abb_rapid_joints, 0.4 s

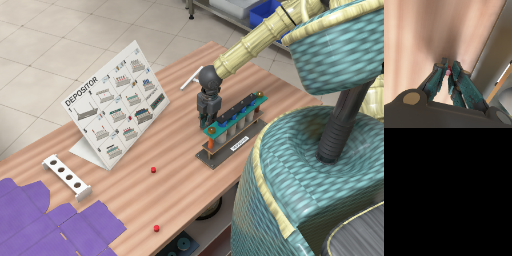R joints 114 25 42 113 -81 -48 -34, 653 -83 35, 1 0 -100, -95 -32 0, 13. Torso joints 660. Base. Camera -257 457 1106, 62 -32 -72, -45 -90 2
MoveAbsJ [114.4,25.3,41.7,113.0,-81.0,-48.5,-33.8], vmax, fine, tool0;
g_MoveTo 12.8;
Set_torso [659.6];
Set_base [0.0,0.0,0.0];

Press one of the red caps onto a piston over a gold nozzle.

MoveAbsJ [118.4,27.1,44.1,114.5,-76.8,-52.3,-36.1], vmax, fine, tool0;
g_MoveTo 0.0;
Set_torso [660.6];
